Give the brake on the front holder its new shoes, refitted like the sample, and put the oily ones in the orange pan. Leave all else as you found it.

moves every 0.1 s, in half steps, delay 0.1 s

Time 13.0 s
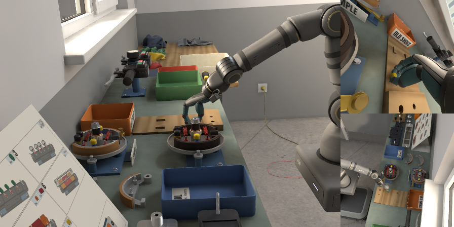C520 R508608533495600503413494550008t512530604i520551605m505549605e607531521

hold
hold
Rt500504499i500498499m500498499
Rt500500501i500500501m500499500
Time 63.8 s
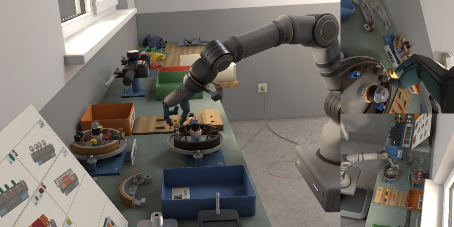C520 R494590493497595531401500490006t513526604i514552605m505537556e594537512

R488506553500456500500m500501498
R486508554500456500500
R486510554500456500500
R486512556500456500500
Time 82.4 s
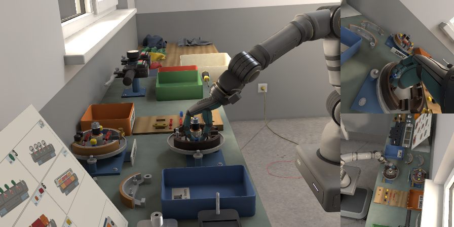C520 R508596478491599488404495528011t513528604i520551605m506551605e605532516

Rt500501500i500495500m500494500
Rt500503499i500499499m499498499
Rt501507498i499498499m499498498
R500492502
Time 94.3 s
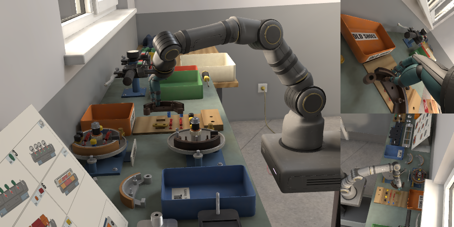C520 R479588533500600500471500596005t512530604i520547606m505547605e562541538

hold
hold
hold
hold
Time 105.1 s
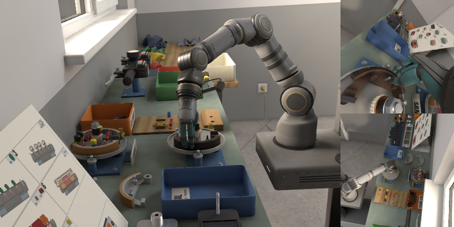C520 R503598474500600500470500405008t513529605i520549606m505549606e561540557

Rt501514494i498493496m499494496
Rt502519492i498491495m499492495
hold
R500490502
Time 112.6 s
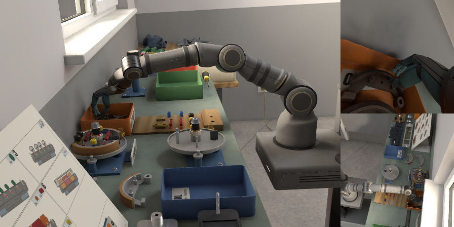C520 R430603558481598500419484556014t512526604i521553606m506553606e540561553

R515412499
R529406500
R537412500
R534426501
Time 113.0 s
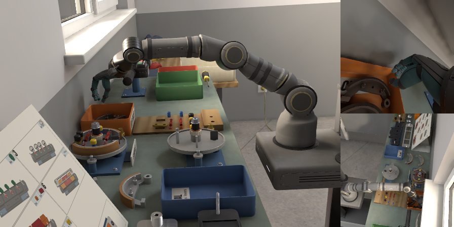C520 R433588558481598500419484556014t512526604i521553606m506553606e541559552

R527450500
R518470502
R510486502
hold
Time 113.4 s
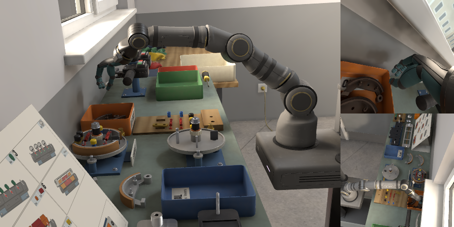C520 R437579558481598500419484556014t512526604i521553606m506553606e546553553

hold
hold
hold
B500505500
B500514500
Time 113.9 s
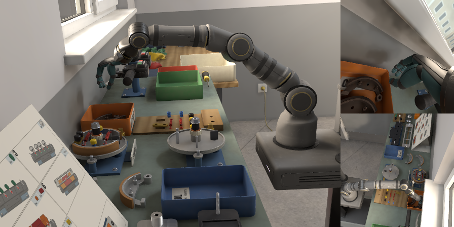C520 R437579558481598500419484556014t512526604i521553606m506553606e546553553

B501524500
B501534500
B501543501
R501498496 B502551501
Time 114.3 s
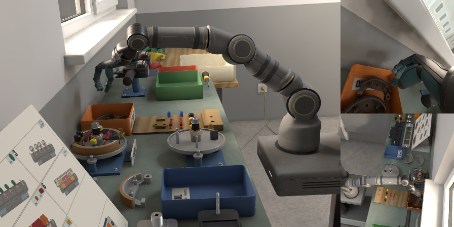C520 R437579547481598500419484556014t512526604i521553606m506553606e546553544

B502557501
B502562500
B502566500
B502569501
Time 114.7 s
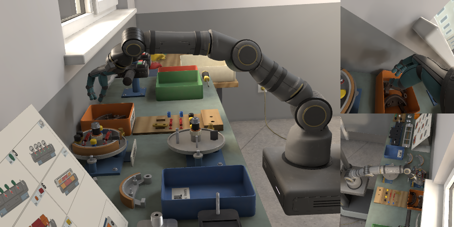C520 R436579517481598500419484556014t512526604i521553606m506553606e544553512

B502570501
B503570501
B503568500
R500500502 B502564500
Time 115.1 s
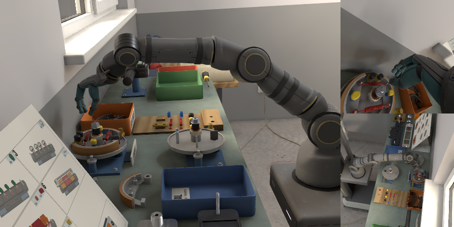C520 R435579490481598500418484556014t512526604i521553606m506553606e544553490

B501559501
B501552501
B502545500
B502537500
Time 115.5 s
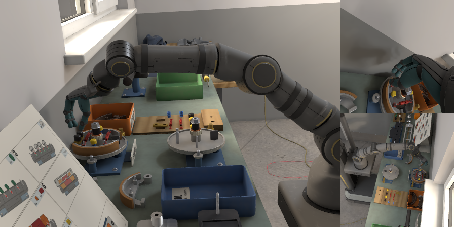C520 R434579466481598500418484556014t512526604i521553606m506553606e543553464

B501528500
B500518500
hold
hold
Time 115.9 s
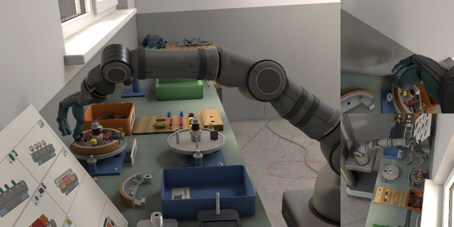C520 R434579455481598500418484556014t512526604i521553606m506553606e542553452

hold
hold
hold
hold
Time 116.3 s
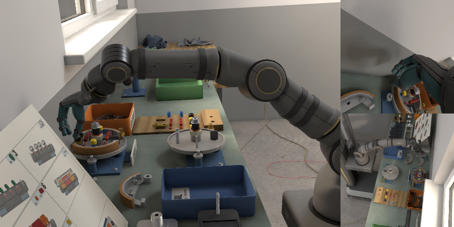C520 R434579456481598500418484556014t512526604i521553606m506553606e542553452

hold
R501500496500492498500t500499500i499501499m499501499
R500502490501484496500
R502510480500472492500i500501500
R502520474501464488500
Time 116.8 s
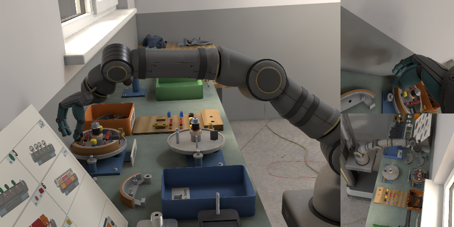C520 R434579455482598499415485551016t512525604i520553605m505553605e542553452

R503530468501458486500
R501536466503456484500
R503542466505454485500
R503546466505454487500
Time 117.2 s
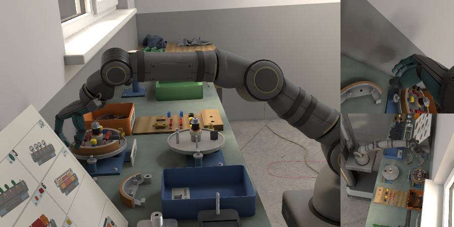C520 R435585449491600498404492528016t512525604i520554605m505554605e542554454

R503544470505458489500
R501540476504466491500
R501534484504476493500
R500526490
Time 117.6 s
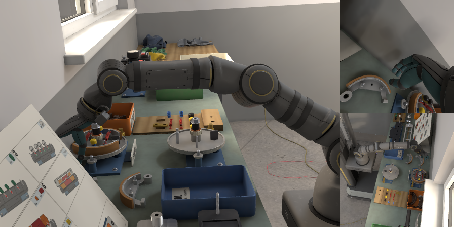C520 R435592444498600500400498504016t512525604i520554605m505554605e539557456

R501516496500494498500
hold
hold
hold
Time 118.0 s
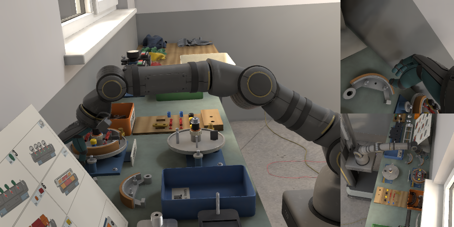C520 R435595443500600500400500500016t512525604i520554605m505554605e539558456

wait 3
R500518500500498500500
R498536500500494500500
R496554499498490500500
R496558499498490500500
R498550500498492500500
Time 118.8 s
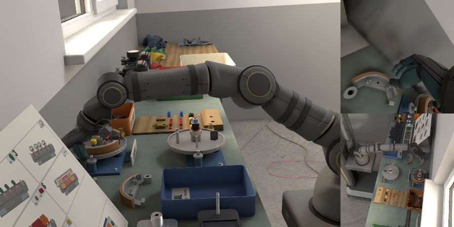C520 R435600443500600500400500497016t512525604i520554605m505554605e539558457

R498536500500494500500
hold
hold
hold
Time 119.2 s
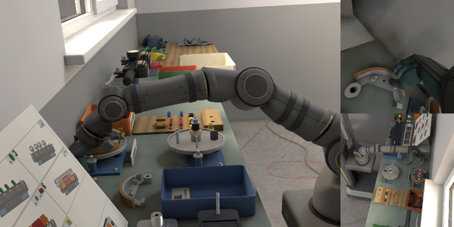C520 R435608442500600500400500493016t512525604i520554605m505554605e538560459

hold
Rt501504500i500495500m500496500
hold
Ri500494500
Rt500503500i500494499m500496500
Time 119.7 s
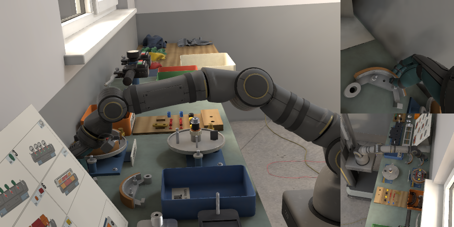C520 R434608442500600500400500493010t513528604i520550606m505550605e538560459

Rt500499500i500497500m500496500
Ri499500499m500496500
Rt500504499i499497499m500499499
Rt501513496i498494498m500497498
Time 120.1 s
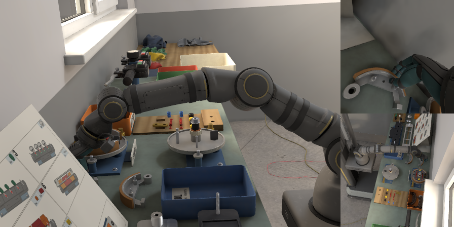C520 R434608442500600500400500493009t513526604i520548605m505548605e538560459

Rt502520493i498491497m500495497
Rt502519493i498491497m500493497
R500492500i498490496m500493496
R500480500
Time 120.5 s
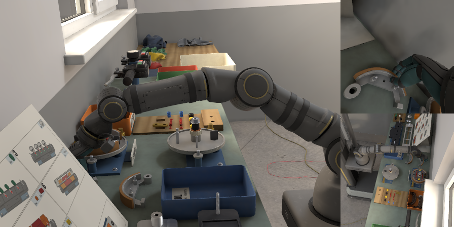C520 R434608442500600500400500493006t512530604i520547605m506548605e538560459

R500464500
R502454502m499493497
R502450502
R502448500
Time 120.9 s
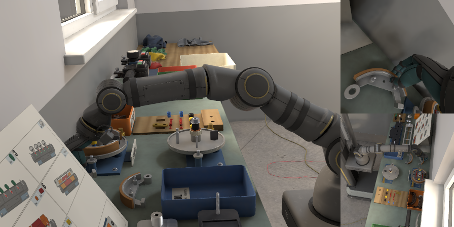C520 R434602442500600500400500493006t512529604i520547605m506548604e538559458

R500448500
R500448500
R508450508500506500500
R522450519500516500500
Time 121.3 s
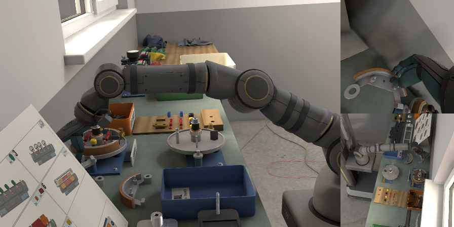C520 R434593442500600500400500493005t512529604i520547605m506547604e537560456

R540452531498528500500
R554458543498536500500
R561466548498542500500
R565470551500544500500
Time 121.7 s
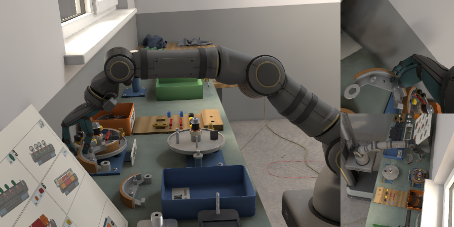C520 R441585448500600499400500509005t512529604i520547605m506547604e543552457

R565474551500546500500e563448504
R564476553498546500500e559456501
R563480551498546500500
R563480551498544500500
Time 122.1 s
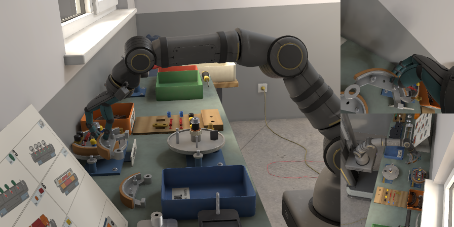C520 R452581457499600498407500536005t512529604i520547605m506547604e555542458

R563482551498544500500
R563484551498544500500
R565486551500546500500t503518493
R563486551500546500500
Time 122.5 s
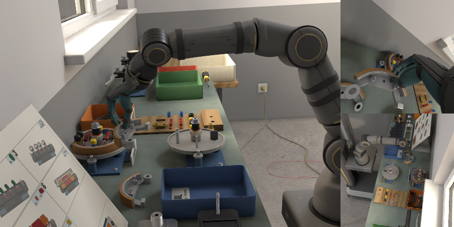C520 R463578466498600497420500560005t512529604i520547605m506547604e564536456

R563488551500546500500
R563490551498544500500
R563490551498544500500
R563490551500544500500
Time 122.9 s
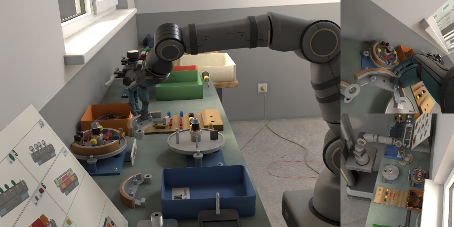C520 R474576475497600498439500579005t513529604i520547605m506547604e572533454

R563492551500546500500
R563494551500546500500
R563496551500546500500
R563498551500544500500
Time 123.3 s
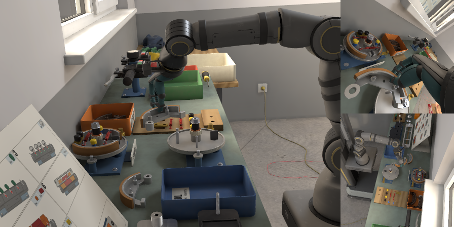C520 R485575483496600498463500593005t513529604i520547605m506547604e577532452

R563500549500544500500
R563502551500544500500
R563506551500546500500
R563510551500546500500
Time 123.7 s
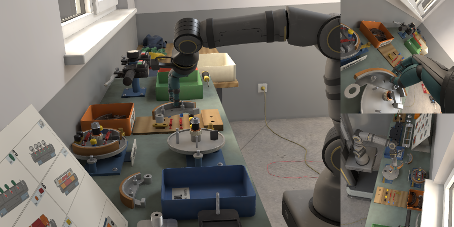C520 R496575492495600500489500599005t513529604i520547605m506547604e581531451

R563516551500544500500
R561522548500544500500
R554530545500540502500
R543538536500532500500
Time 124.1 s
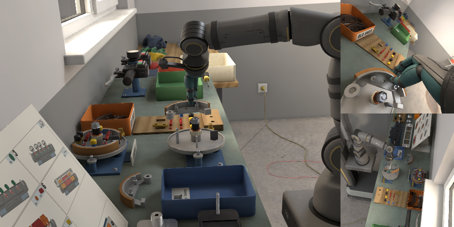C520 R507579501494600501517500599005t513529604i520547605m506547604e583530451

R531538525500522500500
R517534514500512500500
R507524506500506500500
hold
